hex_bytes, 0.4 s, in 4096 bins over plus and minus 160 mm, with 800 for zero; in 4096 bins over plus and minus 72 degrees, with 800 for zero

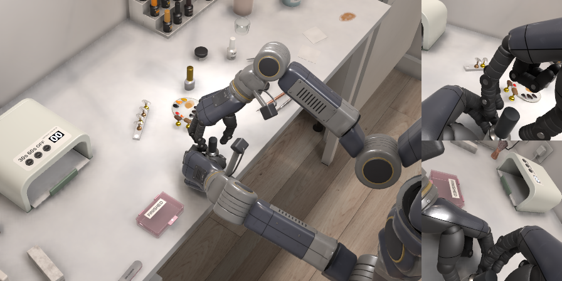R 49 983 857, 0 100 0, -98 0 -19, 30, tips 15 25 124, 24 69 126, 6 70 126, -10 41 65, -22 39 59. L 46 1031 853, 29 59 75, 93 0 -36, 24, tips 16 -26 124, 24 -65 125, 7 -66 125, -10 -43 56, -22 -42 51. Camera 1052, 3 75 66, 100 -4 0

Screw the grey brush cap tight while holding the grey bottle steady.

8058038007FD7FE3CAB0E8008008008008008008008008008017F580D800800800800800800800800800E6A800800800800800800800800800800800800800800800
